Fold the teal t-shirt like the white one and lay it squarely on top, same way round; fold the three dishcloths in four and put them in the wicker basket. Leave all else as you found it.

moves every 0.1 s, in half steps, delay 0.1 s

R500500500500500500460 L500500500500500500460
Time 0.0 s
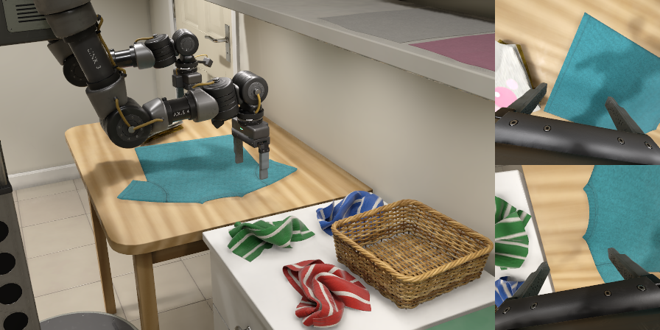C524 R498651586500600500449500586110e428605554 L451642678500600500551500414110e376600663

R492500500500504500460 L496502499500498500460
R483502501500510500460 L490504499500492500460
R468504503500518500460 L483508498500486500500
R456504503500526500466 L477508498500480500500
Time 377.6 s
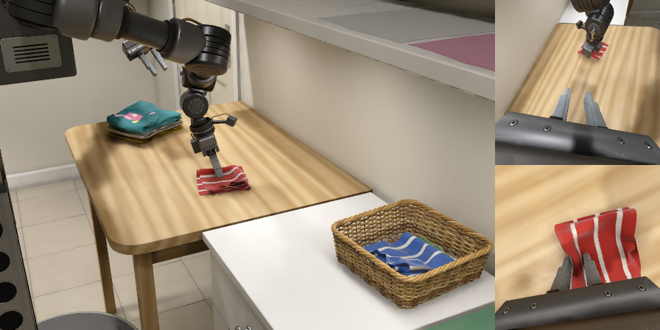C524 R476670622529596495515491402023e475571577 L431609680556572459420533450026e348540750

hold
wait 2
R501502496500500500490
R501502493500500500490
R501500493500500500490
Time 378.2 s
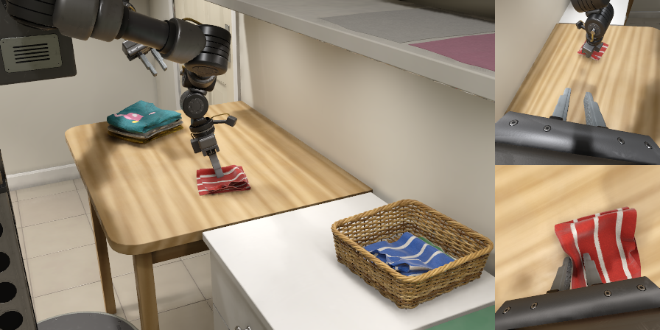C524 R476670622529596495515491402023e475571577 L431609680556572459420533450026e348540750

hold
hold
hold
hold
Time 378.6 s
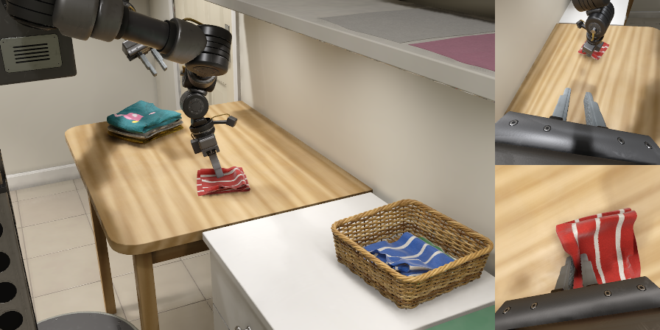C524 R476670621529596495515491402014e476571577 L431609680556572459420533450026e348540750

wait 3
R501502493500500500493
R502502486500500500493
R501502487500500500493
R501502493
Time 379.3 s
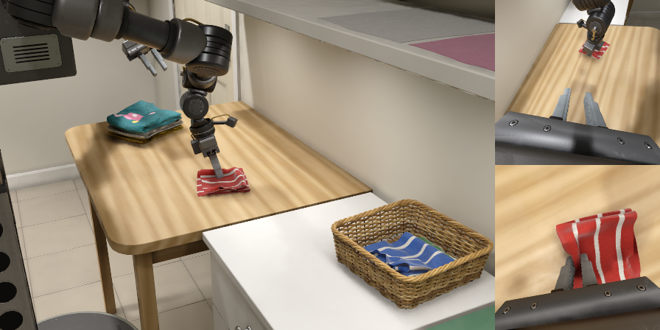C524 R476670620529596495515491402012e476571576 L431609680556572459420533450026e348540750

R501502499500500500494
R501502499500500500494
R501502499500500500495
hold
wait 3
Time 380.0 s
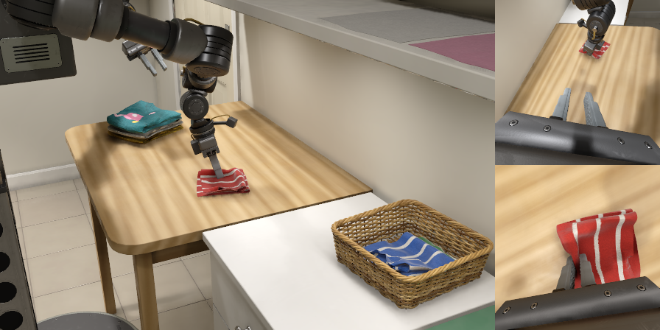C524 R476670619528596495515491402011e476571575 L431609680556572459420533450026e348540750

R500496494504500501500
R498486490511500502500
R499476483521498503495
R499468477527498503500
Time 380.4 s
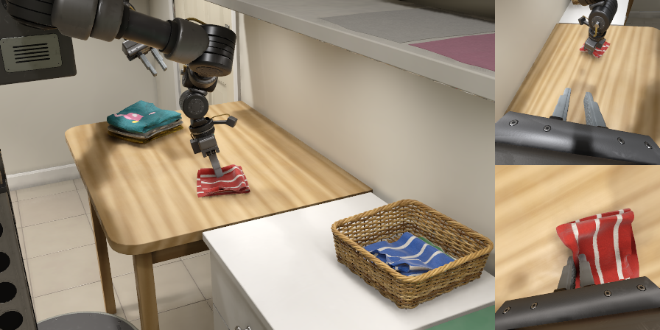C524 R476668618528596500515496401008e478570572 L431609680556572459420533450026e348540750

R499460472531496505500
R499452469534496504500
R503448467534498504500
R507448466534502504500
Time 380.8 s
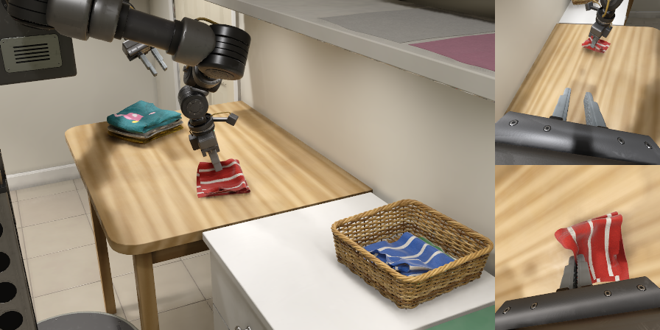C524 R476660612525594521517517403003e486566552 L431609680556572459420533450026e348540750

R511446464533504503500e508480368
R514442458531506502500e498478370
R517438456531508502500e488480366
R520438453531510502500e475486362
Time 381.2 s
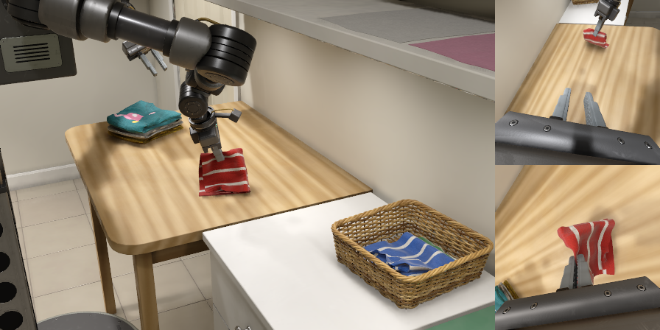C524 R478649605525588541514538409003e488562526 L431609680556572459420533450026e348540750

R522440450531510502500e464486363
R525440447533510500500e453486366
R526446445531508499500
R528450447530510500500
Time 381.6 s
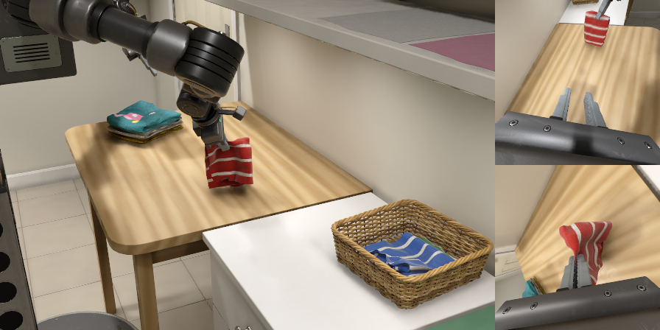C524 R483637594527578557507557418003e481559499 L431609680556572459420533450026e348540750

R533454446524514498500
R536460446517518497500
R542464446513522495500
R546464445511524497500
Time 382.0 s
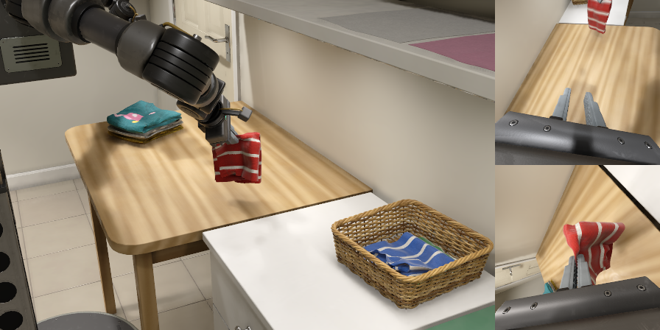C524 R490628584535568564500568427003e471556480 L431609680556572459420533450026e348540750

R550466443510524495500
R553468440510522495500
R556470440510522495500
R559470440510524495500
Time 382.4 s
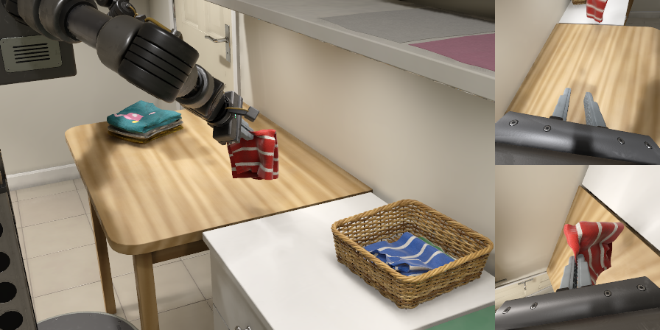C524 R500621572547563562491573433003e463552471 L431609680556572459420533450026e348540750

R557474441511524497500
R560476441511524497500
R559478440510524495500
R556482440508522497500
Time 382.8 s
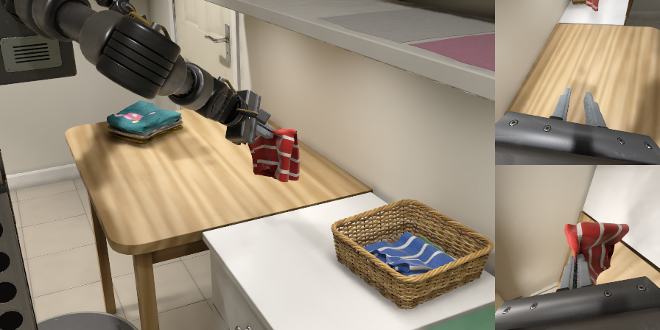C524 R512616560558557558482578440003e457548464 L431609680556572459420533450026e348540750

R557486439506522497500
R557488441503520500500
R557488441500520500500
R557488441499520501500
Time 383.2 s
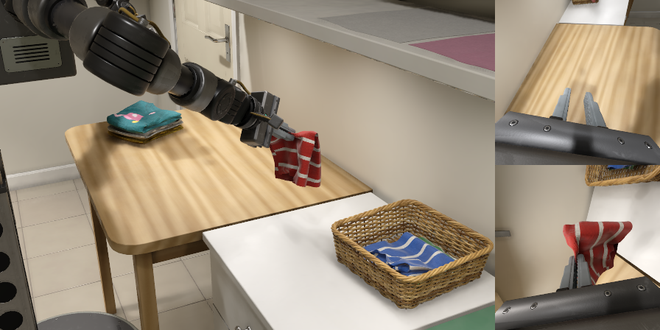C524 R523613548567555551475580446003e454546461 L431609680556572459420533450026e348540750

R559490440499520501500e500484497
R559492440499518501500
R559492440499518501500
R557494439499520501500
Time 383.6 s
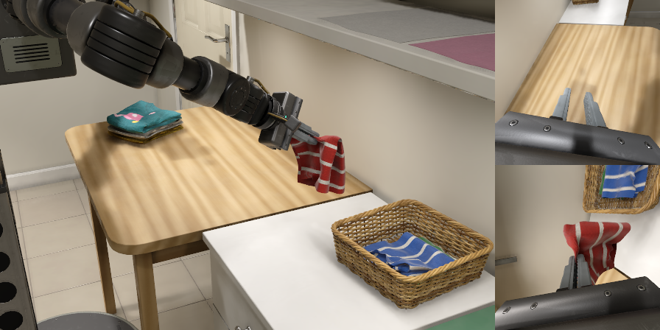C524 R535611536572556541467580449003e453543460 L431609680556572459420533450026e348540750

R556494437497520500500
R553496437497518500500
R551496436499516501500
R549498436499516501500
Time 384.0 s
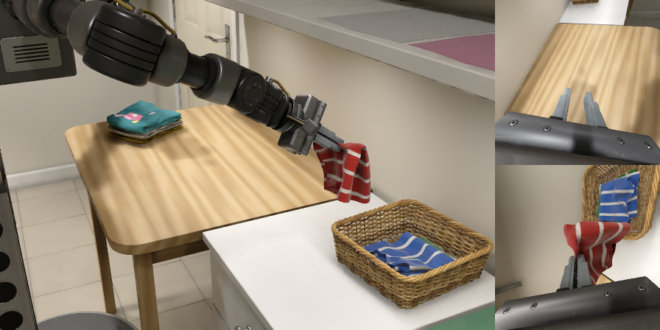C524 R546610524576556531461579453003e453542460 L431609680556572459420533450026e348540750

R549500433497514503500
R546500433497512503500
R547500432497512503500
R546500433499512504500
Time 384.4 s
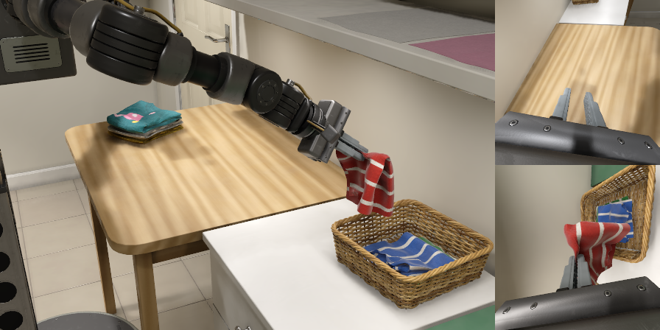C524 R556610510578558523455578456003e454542461 L431609680556572459420533450026e348540750

R543498439499510504500
R538498442497508503500
R529498454499508501500
R521498462
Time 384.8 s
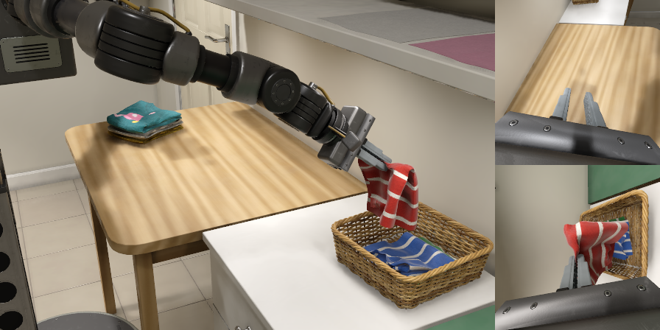C524 R564610498578561518450576458003e456543463 L431609680556572459420533450026e348540750

R512500481500504500500
R504500493
hold
hold
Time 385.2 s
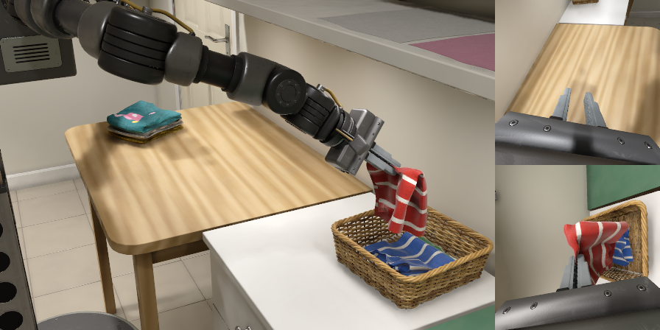C524 R566610494578561516449576459003e457543463 L431609680556572459420533450026e348540750

hold
hold
hold
hold
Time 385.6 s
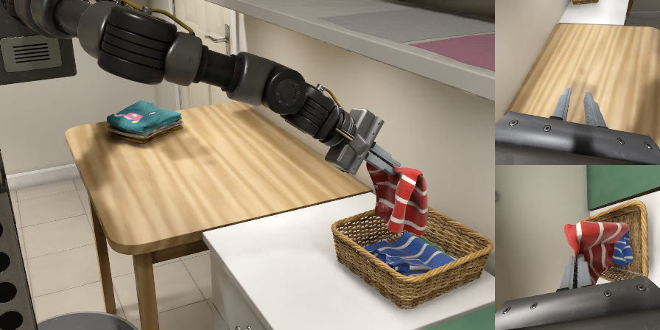C524 R566610494578561516449576459003e457543463 L431609680556572459420533450026e348540750

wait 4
R500498500 L500504500
Re500500500 L500512500e501510501
Re497508497 L500520500e501518501
Re496516496 L500524500e499524501
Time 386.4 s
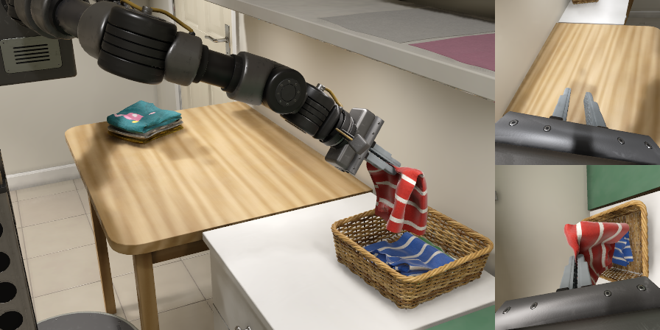C524 R566610494578561516449576459003e457543463 L431611680556572459420533450026e349541750

Re494520495 L500526500e499528501
Re494522495 L500532500e499532501
Re493526493 L499538501e500538500
R500496500e493530493 L500538500e499540501
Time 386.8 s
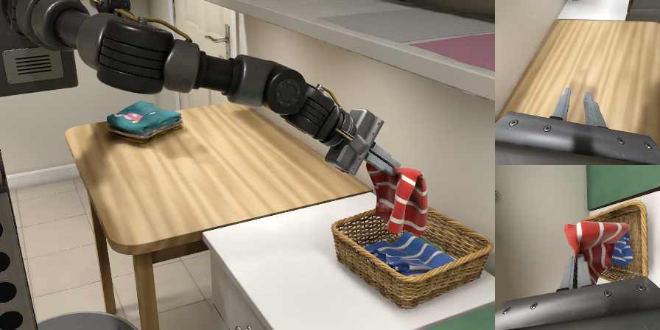C524 R566610494578561516449576459003e456547462 L431617680556572459420533450026e349547750

Re494534495 L500544500e500544500
Re494532495 L500544500e500544500
Re496530496 L500546500e500544500
Re497530497 L500546500e500544500
